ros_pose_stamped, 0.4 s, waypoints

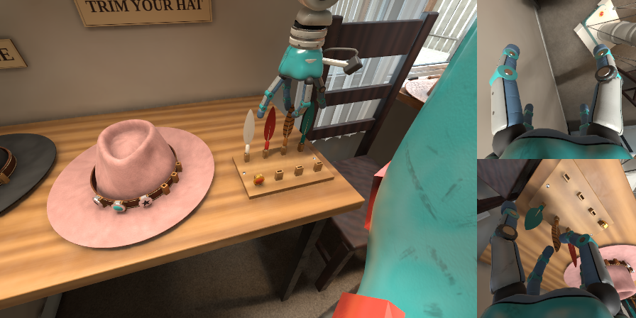R 312 -459 142, 4 -2 -100, 55 84 0, 126, tips 0 -77 122, 15 0 123, 0 73 123, -15 0 123. L 362 415 415, 0 0 -100, 0 -100 0, 126, tips 0 73 123, 73 0 123, 0 -73 123, -73 0 123. Base. Head -50 40. Camera 131 -65 352, 49 -58 -65, -76 -65 0
right_pose: {position: {x: 0.3121, y: -0.4588, z: 0.1421}, orientation: {x: 0.286, y: 0.958, z: -0.004, w: 0.020}}
right_gripper: {position: 0.1261}
right_thumb: {thumb_x: 0.0000, thumb_y: -0.0766, thumb_z: 0.1219}
right_index: {index_x: 0.0150, index_y: 0.0000, index_z: 0.1232}
right_middle: {middle_x: 0.0000, middle_y: 0.0730, middle_z: 0.1229}
right_ring: {ring_x: -0.0152, ring_y: 0.0000, ring_z: 0.1231}
left_pose: {position: {x: 0.3620, y: 0.4147, z: 0.4155}, orientation: {x: -1.000, y: 0.000, z: 0.001, w: 0.000}}
left_gripper: {position: 0.1261}
left_thumb: {thumb_x: 0.0000, thumb_y: 0.0727, thumb_z: 0.1231}
left_index: {index_x: 0.0728, index_y: 0.0000, index_z: 0.1231}
left_middle: {middle_x: 0.0000, middle_y: -0.0728, middle_z: 0.1231}
left_ring: {ring_x: -0.0728, ring_y: 0.0000, ring_z: 0.1231}
base: {forward: 0.0000, left: 0.0000, turn_left: 0.000}
head: {pan: -0.865, tilt: 0.703}

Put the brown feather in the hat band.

right_pose: {position: {x: 0.3129, y: -0.4586, z: 0.1329}, orientation: {x: 0.286, y: 0.958, z: -0.004, w: 0.020}}
right_thumb: {thumb_x: 0.0000, thumb_y: -0.0792, thumb_z: 0.1206}
right_index: {index_x: 0.0119, index_y: 0.0000, index_z: 0.1232}
right_middle: {middle_x: 0.0000, middle_y: 0.0746, middle_z: 0.1225}
right_ring: {ring_x: -0.0120, ring_y: 0.0000, ring_z: 0.1231}
left_pose: {position: {x: 0.3620, y: 0.4149, z: 0.4154}, orientation: {x: -1.000, y: 0.000, z: 0.000, w: 0.000}}
head: {pan: -0.863, tilt: 0.703}
